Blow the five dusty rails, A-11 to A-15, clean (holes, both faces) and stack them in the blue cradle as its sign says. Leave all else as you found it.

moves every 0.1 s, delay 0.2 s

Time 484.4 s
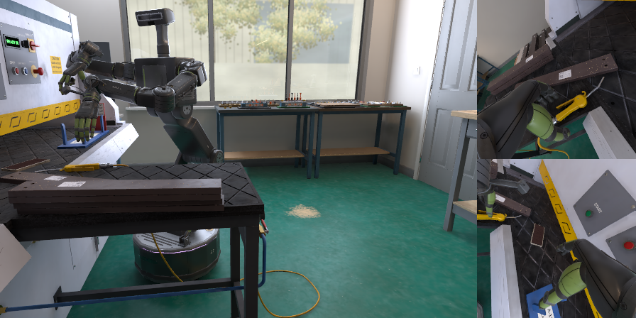C515 R310519623500600500444500417096t515488623i524605624m506606625r490540566l478539560e276485702 L348558550490600498483500599066t515494625i521412626m504412625r488412622l472410609e425525574

hold
hold
hold
hold
hold
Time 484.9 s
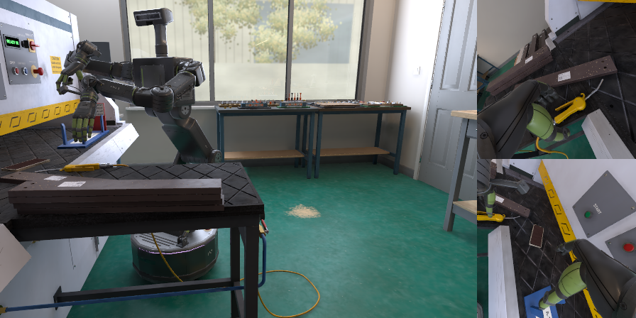C515 R309519623500600500444500417096t515488623i524605624m506606625r490540566l478539560e275485702 L348558550490599498483500599066t515494625i521412626m504412625r488412622l472410609e424525573

hold
hold
hold
L503503498
L505509496
R501499500 L510519491
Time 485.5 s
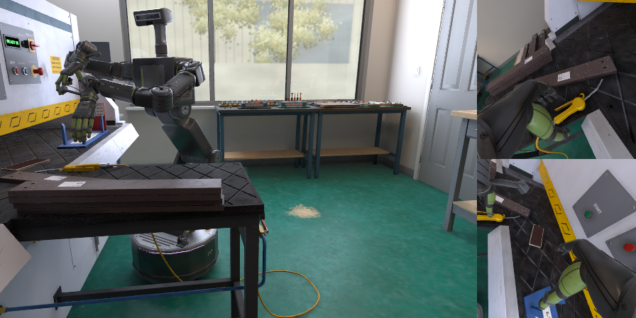C515 R309519623500600500444500417096t515488623i524605624m506606625r490540566l478539560e275485702 L347558549490599498483500599066t515494625i521412626m504412625r488412622l472410609e424525573

L513528487
L515534485
L514537486
L510535490500500501500e510512503
L507531494
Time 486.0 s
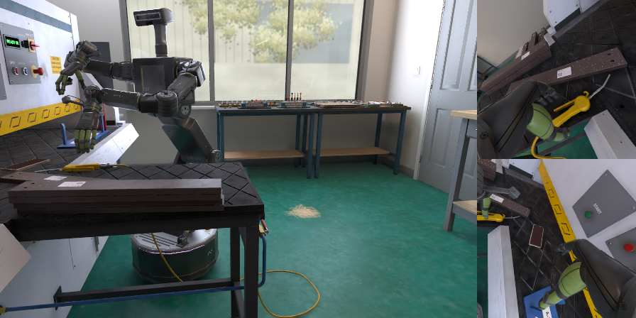C515 R309519622500600500444500417096t515488623i524605624m506606625r490540566l478539560e275485702 L353573543490600498483500599066t515494625i521412626m504412625r488412622l472410609e431532574

L504522498
L502515500
L501508500
L501503500
L501501501
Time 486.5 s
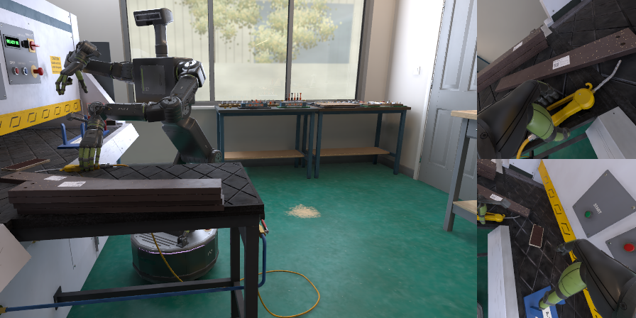C515 R309519623500600500444500417096t515488623i524605624m506606625r490540566l478539560e275485702 L355586541490599498483500599066t515494625i521412626m504412625r488412622l472410609e433536576

hold
hold
L501501501
L501502501
hold
hold
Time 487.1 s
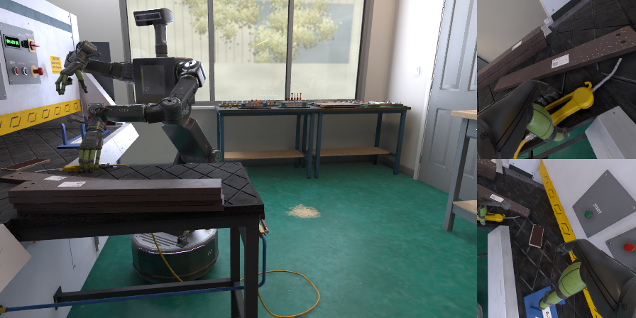C515 R309519623500600500444500417096t515488623i524605624m506606625r490540566l478539560e275485702 L355587541490599498483500599067t515494625i521412626m504412625r488412622l472410609e432537576

L501500500
L501498500t500496500i500504500m500505501r500505500l500504500
L501497500
Li500504500m500505500r500505500l500504500
Lt500497500i500504500m500505500r500505500l500504500
Lt500497500i500504500m500505500r500505500l500505500
Lt500497500i500505500m500505500r500505500
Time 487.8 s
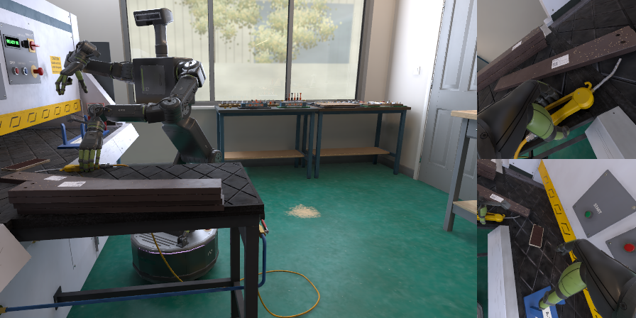C515 R309519622500600500444500417096t515488623i524605624m506606625r490540566l478539560e275485702 L354586541490599498483500599058t515490625i521416626m504417626r488417622l472415609e432537576

Lt500496500i500505500m500506500r500505500l500504500
Li500505500m500506500r500505500l500504500
Lt500496500i500506500m500506500r500505500l500505500
L501499501t500495500i500506500m500500499r500505500l500504500
Li500506500r500505500l500505500
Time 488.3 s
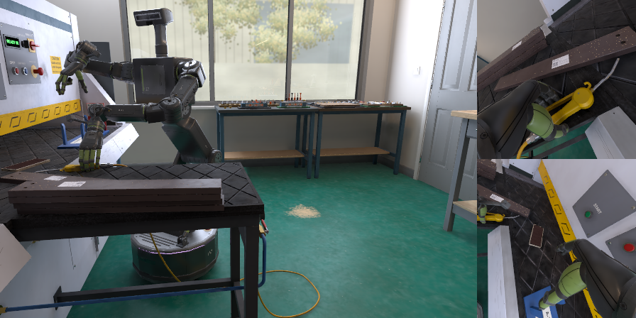C515 R309519623500600500444500417096t515488623i524605624m506606625r490540566l478539560e275485702 L355586540490599498483500599046t515485625i521424626m504425626r488425622l472422609e432537576

Lt500495500i500503500m500498500r500505500l500505500
Lt500497499m500501500r500501500l500505500
Lt500492499i500504499m500503500r500501500
Lt500487497i500507498m500504499r500502499
Lt501486497m500503499
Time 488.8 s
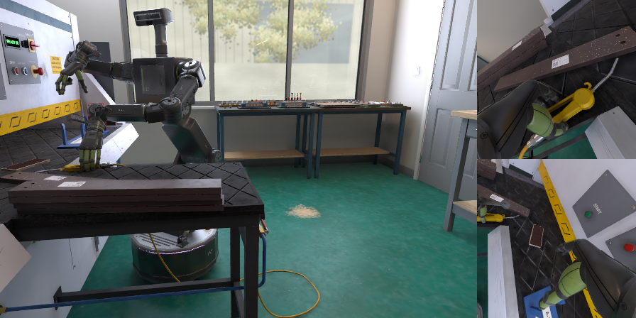C515 R309519623500600500444500417096t515488623i524605624m506606625r490540566l478539560e275485702 L354586541490599498483500599040t515482625i521428626m504425625r487429622l472430609e432537576

Lt501486497i500508498m500503499l500501500
Li500509498
Lt500489498l500501500
Lm500502500r500502500
Ll500501500
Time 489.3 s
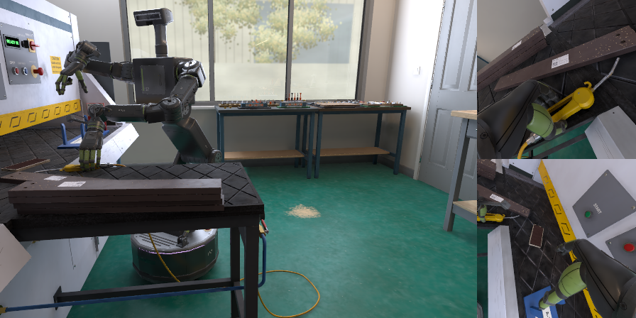C515 R309519623500600500444500417096t515488623i524605624m506606625r490540566l478539560e275485702 L354586541490599498483500599034t515478624i521430625m504429624r487430621l472431609e432537576

hold
hold
L502497500
L503497501
L502497501
hold
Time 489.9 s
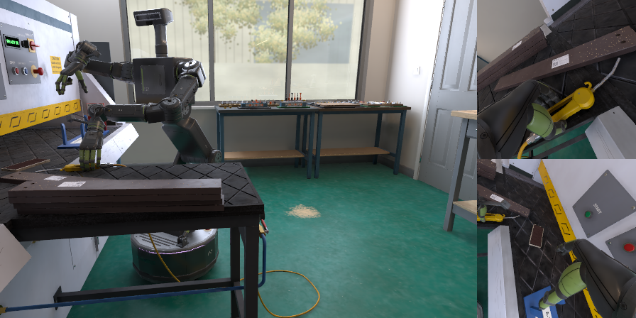C515 R309519623500600500444500417096t515488623i524605624m506606625r490540566l478539560e275485702 L355586541490599498483500599033t515478624i521430625m504430625r487431622l472432609e433537576

L501498500
hold
L501497500t501488498i499509498m500502499r500502499l501501500
L501493500
L502487500499500500500
L504479500498500499500
L507469499496501498500
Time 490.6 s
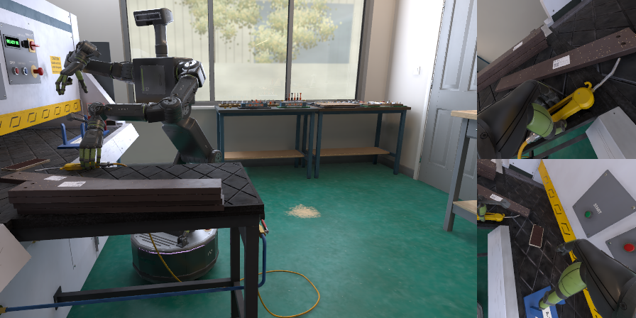C515 R309519622500600500444500417096t515488623i524605624m506606625r490540566l478539560e275485702 L355584541490599498483500599032t515477624i521431625m504430624r487431621l473433609e433536575

L511460498493501497500e506482490
L516456497490501495500e508479489
L520453496488502494500e508479490
L522451496487502493500e511478490
L522452496486502493500e509477491
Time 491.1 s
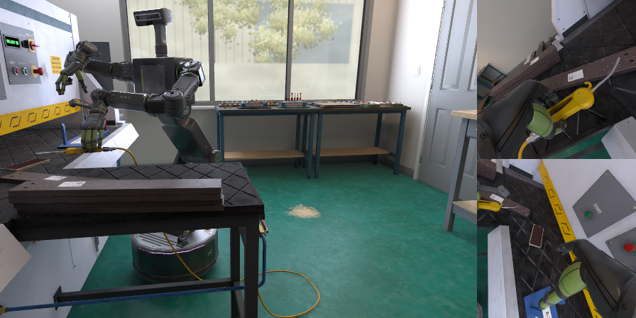C515 R309519623500600500444500417096t515488623i524605624m506606625r490540566l478539560e275485702 L362563539497598483486516598032t515477624i521431625m504430624r487431621l473433609e437527571

L522452496486502492500e510477492
L522451495486502493500e512474492
L522453495486502493500
L523456495486502492500
L523457495486502492500e517473495
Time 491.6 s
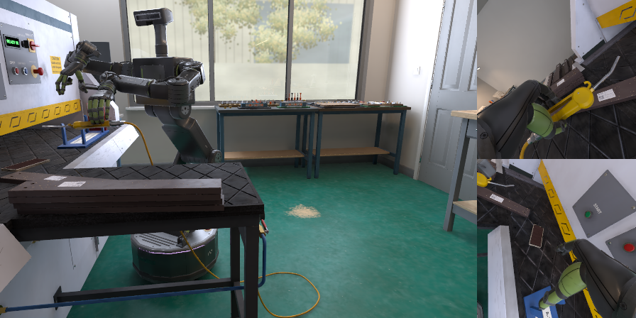C515 R309519623500600500444500417096t515488623i524605624m506606625r490540566l478539560e275485702 L373538535508590458493543590032t515478624i520431625m504430624r487432621l473433609e444514566

L524460495485502492500e518465496
L525462495484502492500e521462497
L526464495484502492500e523470500
L526464495484502492500e524478502
L525463494484503492500e524481504
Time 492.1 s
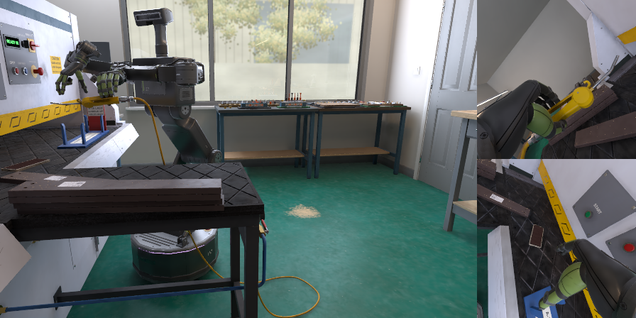C515 R309519623500600500444500417096t515488623i524605624m506606625r490540566l478539560e275486702 L387516531518572433504567574033t515478624i520431625m504430624r487432621l473433609e454498565

L525464494484503491500e528484505
L526464494484502492500e527484507
L526465495484502492500
L526464494484503492500
L526464494484503492500t500487497m500502500r500500501
